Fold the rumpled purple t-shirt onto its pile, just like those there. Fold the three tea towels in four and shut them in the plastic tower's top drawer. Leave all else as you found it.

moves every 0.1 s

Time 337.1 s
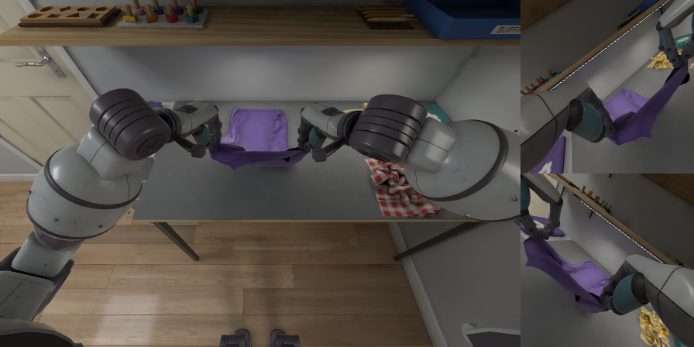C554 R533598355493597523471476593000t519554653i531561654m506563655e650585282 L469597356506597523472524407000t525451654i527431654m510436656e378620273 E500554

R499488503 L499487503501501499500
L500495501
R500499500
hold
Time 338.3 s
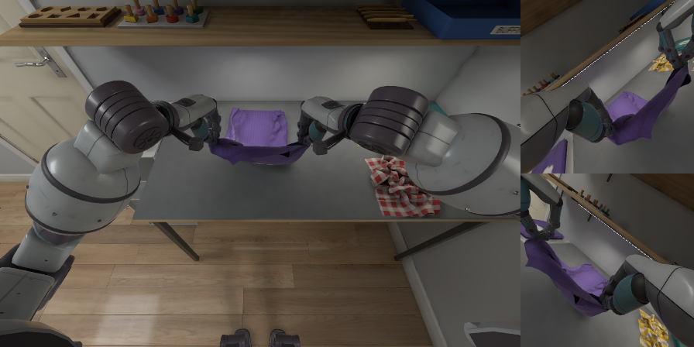C554 R533596358492596526472473592000t519554653i531561654m506563655e650584284 L469595359507596525472527408000t525451654i527431654m510436656e379619275 E500554

R498503521504501501500e496505503 L498503521504499499500
R499503522504501501500e495507503 L498502522505499499500
R498501521505501501500e495506503 L498501521505499499500
R498502521505501501500 L499502520505499498500
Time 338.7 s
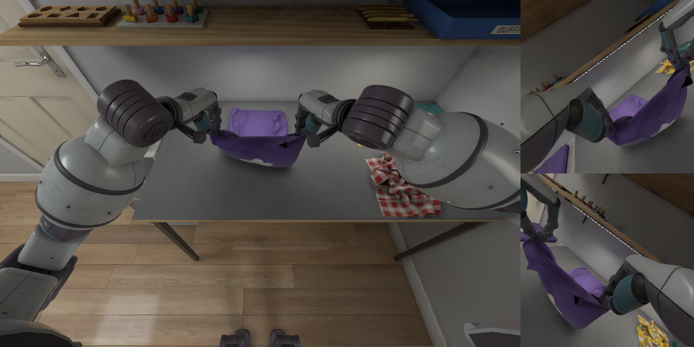C554 R532597367491595531473468591000t519554653i531561654m506563655e648587285 L468595368508595531474532409000t525451654i527431654m510436656e380620275 E500554

R498502520505501502500 L499502520505499498500
R499503521505502502500 L498503521505499499500
R499502521505501501500 L498503521505498499500
R498503521505501501500 L498502521505498498500
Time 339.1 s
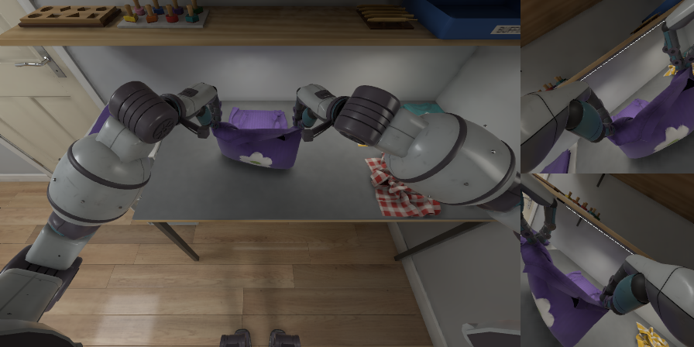C554 R531597376490592537475461589000t519554653i531561654m505563655e645590286 L468597377510592537477538411000t525451654i527431654m510436656e381622274 E500554

R498503520505501501500 L498503521505499498500
R499504520505501501500 L499504520505499499500
R499505520504501501500e496505502 L499506520504499499500
R499508520503501501500e496504503 L499508520504500499500
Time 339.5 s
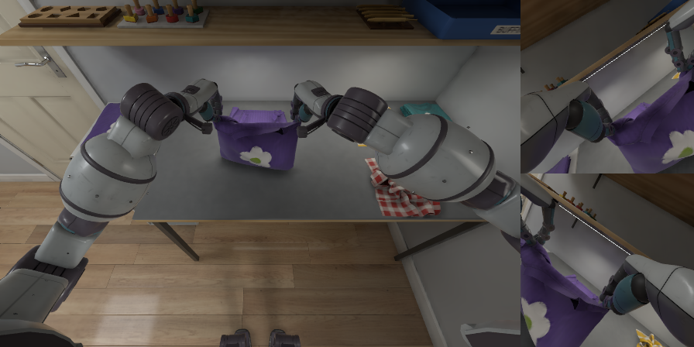C554 R530599385489590543477456587000t519554653i531561654m505563655e643593287 L467598387511590543478544413000t525451654i527431654m510436656e384624275 E500554

R500509520503500501500 L499509520504500499500
R499510520504500501500 L500510519503500499500
R500510520504500501500 L500510519503500499500
R500510519503500501500 L500510519504500499500
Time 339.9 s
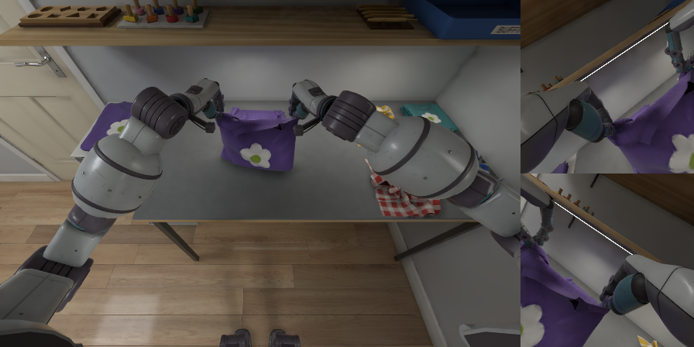C554 R530603394488588547478452585000t519554653i531561654m505563655e640595288 L467603395512588546478548415000t525451654i527431654m510436656e386625275 E500554

R500510519503500501500 L499510519504500499500
R500511519503500501500 L499510519503500499500
R500511519503500501500 L499510520503500499500
R500510519503500501500 L500511520504500500500
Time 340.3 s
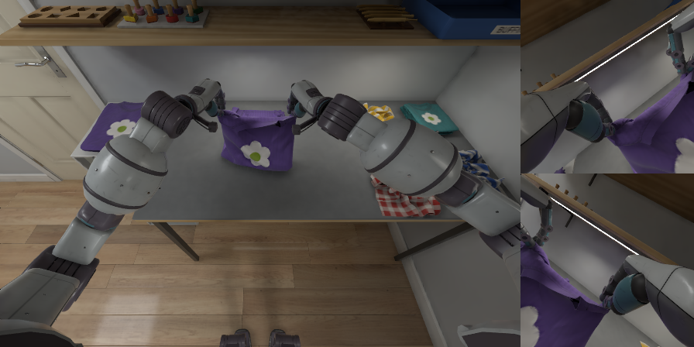C554 R530608402487586550478449583000t519554653i531561654m505563655e637599289 L467607404513586550479552417000t525451654i527430654m510436656e388626275 E500554

R500510520504500501500e494506503 L500511519504500500500e505502502
R500510520504500501500 L500510519503500499500e505502503
R500510519503500501500 L499510519503499499500e506503503
R500509518503500501500 L499510518503499499500e507503502
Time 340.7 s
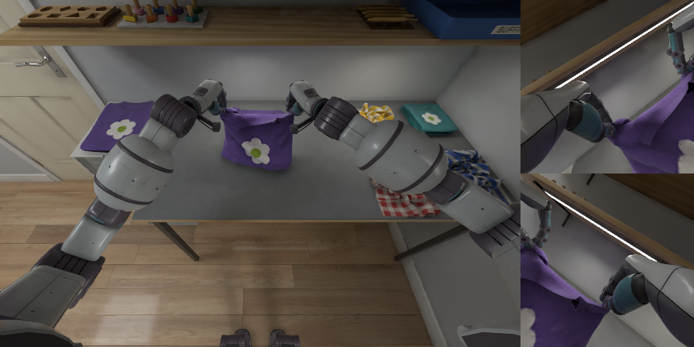C554 R530612411486583553479445581000t519554653i531561654m505563655e634601290 L467611412513583554480555419000t525451654i527430654m510436656e391627277 E500554

R500506511 L500506511502500499500
L500501504
hold
R500500499
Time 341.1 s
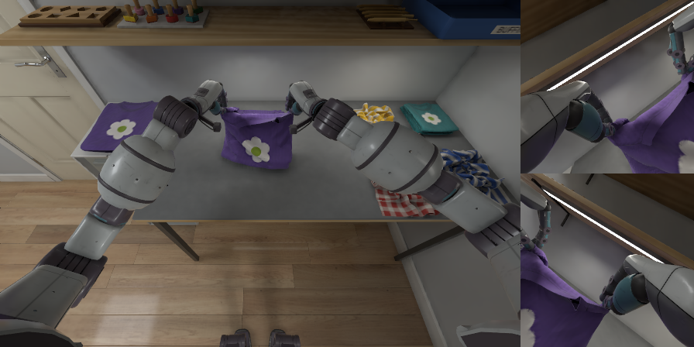C554 R530613413486583555479444580000t519554653i531561654m505563655e633602291 L467612414514583554480556420000t525451654i527430654m510436656e392628277 E500554

hold
hold
R500500501
R500500501
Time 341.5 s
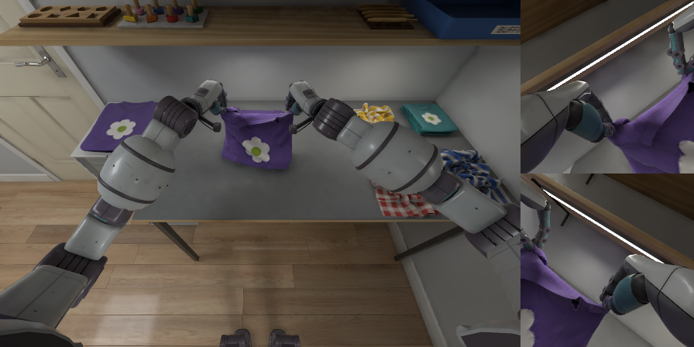C554 R530613413486583555479444580000t519554653i531561654m505563655e633602291 L467612414514583555480556420000t525451654i527430654m510436656e392628277 E500554

hold
hold
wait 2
R500505508501500500500 L500505505501500500500
R500510515502500500500 L501509511502500500500
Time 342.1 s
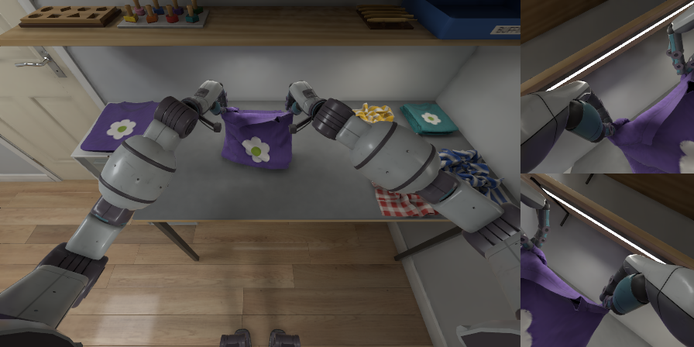C554 R530615416486582555479443579000t519554653i531561654m505563655e632603291 L467613416514582555480557420000t525451654i527430654m510436656e392628278 E500554

R500513519502500501500 L501513514502500499500
R500512519502500501500 L500512514502500499500
R500512518502500500500 L499512513502500500500
R500512517502500500500 L500511512503500500500
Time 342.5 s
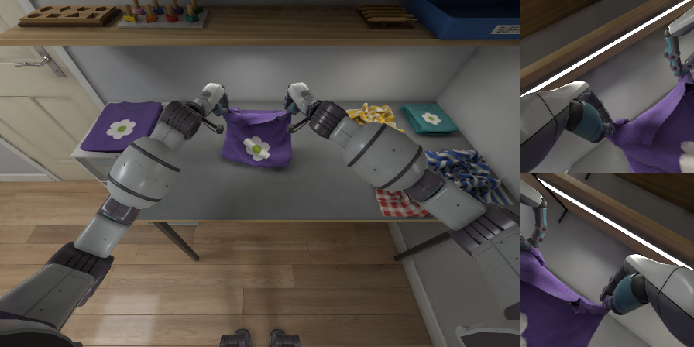C554 R530620423485581557479441578000t519554653i531561654m505563655e628606293 L467618421514581557480559422000t525451654i527430654m510436656e395629278 E500554

R500512517502500501500 L500512512
R501512518502500501500e491506504 L501513513502500499500
R500512518503500500500e490505505 L501512514502500499500
R500512518 L500512513502500500500
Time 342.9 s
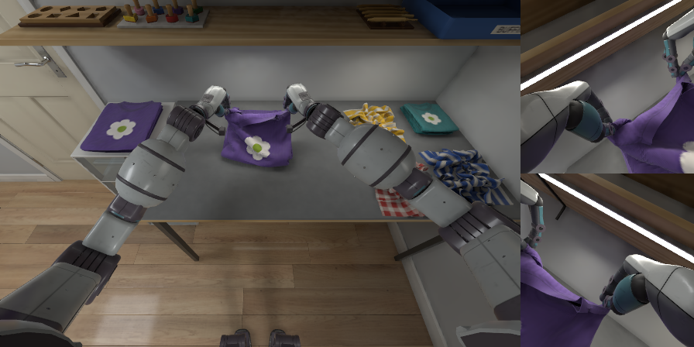C554 R530625431485579560480438576000t519554653i531561654m505563655e624608295 L467624427515579559481561423000t525451654i527430654m510436656e398630279 E500554

R500512518502501501500 L500511512503500500500
R500511518502500501500 L500512512
R500512517502500501500 L500513512502499499500
R500511518503500501500 L500511513502499499500
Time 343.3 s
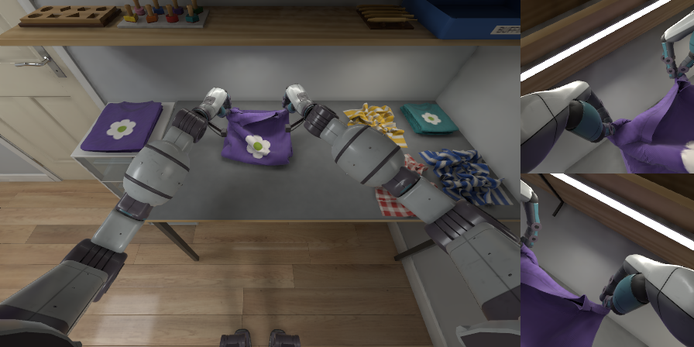C554 R530630439484577561481436575000t519554653i531561654m505563655e618611297 L467628433515577562481564425000t525451654i527430654m510436656e401631281 E500554

R501513517 L501514512502500499500
R501512517502500500500 L501512513
R500511517 L500512513502500500500
R500514516501501500500 L500512513
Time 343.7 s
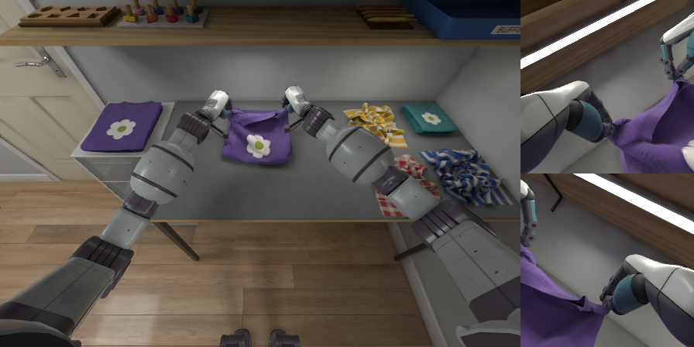C554 R530635446483576563481435573000t519554653i531561654m505563655e613613299 L467634438516576563481565427000t525451654i527430654m510436656e404632282 E500554

R500513516 L500513512501500500500
R500513516502500500500e487503506 L501512512
R500512517e486503507 L501513512501500499500
R501512516e484505506 L500513512502500499500
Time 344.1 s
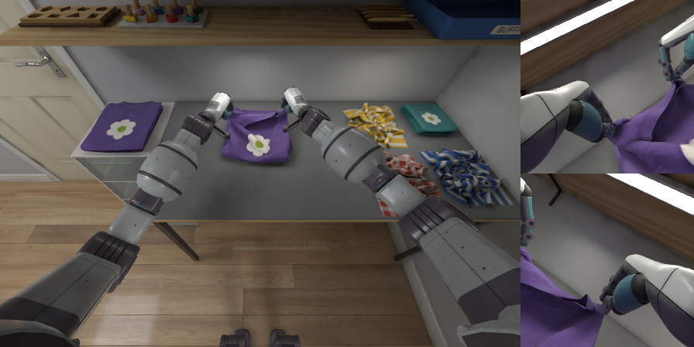C554 R530641453483575564481434572000t519554653i531561654m505563655e607615302 L467639444517575564482566427000t525451654i527430654m510436656e408631285 E500554

R500512516501500501500e483505506 L499513512
R500511517502500501500e483504506 L500512513502500500500
R500512516e481505506 L501512513
R501513515501501500500e482505506 L501513511
